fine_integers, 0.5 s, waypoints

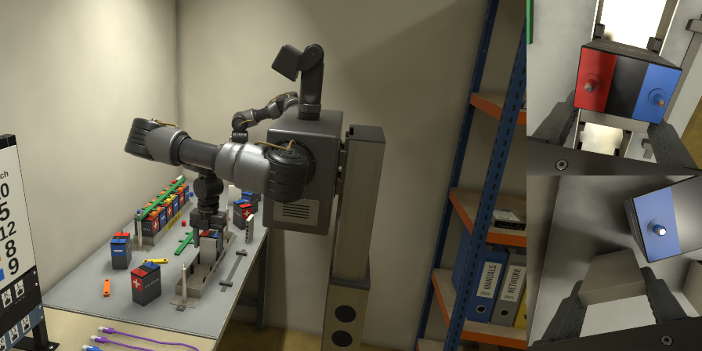R 413 -615 77, 0 -1 -100, -55 84 0, 56. L 342 10 77, 0 0 -100, -100 -1 0, 68. Base. Camera -57 1128 749, 19 -92 -33, -98 -21 5
41313,-61544,7701,8975,-30057,94,5570,34234,1011,7732,-22316,22076,-21,6772,0,0,0

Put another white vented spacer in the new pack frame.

41112,-59527,12418,11223,-29296,88,5293,34424,1103,12392,-22457,21919,-28,6772,4,0,-3
